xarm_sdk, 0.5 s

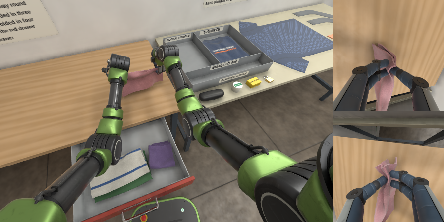R 835 -87 930, 31 6 -95, -87 -39 -31, 4, tips 0 -11 143, 12 10 144, -12 10 144. L 800 114 933, 31 6 -95, 93 21 31, 0, tips 0 10 144, 12 -7 146, -12 -5 146. Base. Head -10 55. Camera 107 -13 1552, 56 -10 -82, -17 -99 0
right.set_servo_cartesian([835.1, -86.5, 929.9, -162.1, -4.0, -66.9])
right.set_gripper_position(27)
right.move_thumb(0.0, -11.1, 142.9)
right.move_index(11.5, 10.5, 143.9)
right.move_middle(-11.5, 9.6, 143.6)
left.set_servo_cartesian([800.4, 114.4, 933.3, 161.8, 0.6, 102.7])
left.set_gripper_position(0)
left.move_thumb(0.0, 9.7, 143.8)
left.move_index(11.5, -7.1, 146.0)
left.move_middle(-11.5, -5.5, 146.0)
base.move(0.0, 0.0, 0.0)
head.move(-9.9, 55.0)

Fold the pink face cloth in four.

right.set_servo_cartesian([851.4, -79.6, 938.9, -158.6, -5.0, -67.1])
right.set_gripper_position(0)
right.move_thumb(0.0, 7.5, 133.3)
right.move_index(11.5, -2.3, 139.0)
right.move_middle(-11.5, -3.0, 138.2)
left.set_servo_cartesian([815.7, 121.2, 941.8, 158.1, 0.7, 102.6])
left.move_thumb(0.0, -12.0, 132.0)
left.move_index(11.5, 11.6, 136.7)
left.move_middle(-11.5, 13.6, 136.0)
head.move(-9.9, 55.1)
